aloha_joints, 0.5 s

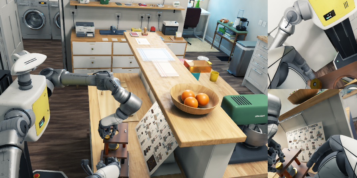R joints 20 69 3 88 -53 77 -169, 524 -361 1090, -29 82 -50, 94 33 0, 19, tips 16 33 134, 25 69 135, 6 68 135, -11 69 131. L joints 102 10 -57 63 130 -104 -81, 511 -180 1077, 0 0 -100, 97 22 0, 14, tips 15 -30 134, 16 -72 136, 7 -48 68, -11 -47 60. Torso joints 641. Base. Camera 591 -1080 1888, 3 86 -50, 100 1 8
[1.787, 0.168, -0.990, 1.105, 2.277, -1.816, -1.409, 0.13, 0.015, -0.030, 0.134, 0.016, -0.072, 0.136, 0.007, -0.048, 0.068, -0.011, -0.047, 0.060, 0.351, 1.206, 0.054, 1.541, -0.919, 1.351, -2.945, 0.18, 0.016, 0.033, 0.134, 0.025, 0.069, 0.135, 0.006, 0.068, 0.135, -0.011, 0.069, 0.131, 0.641, 0.000, 0.000, 0.000]

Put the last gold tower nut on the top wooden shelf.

[1.817, 0.167, -0.966, 1.070, 2.291, -1.851, -1.391, 0.17, 0.015, -0.027, 0.135, 0.016, -0.074, 0.136, 0.007, -0.046, 0.076, -0.011, -0.044, 0.070, 0.352, 1.205, 0.053, 1.541, -0.920, 1.351, -2.945, 0.19, 0.016, 0.033, 0.134, 0.025, 0.068, 0.136, 0.006, 0.068, 0.135, -0.011, 0.069, 0.131, 0.641, 0.000, 0.000, 0.000]
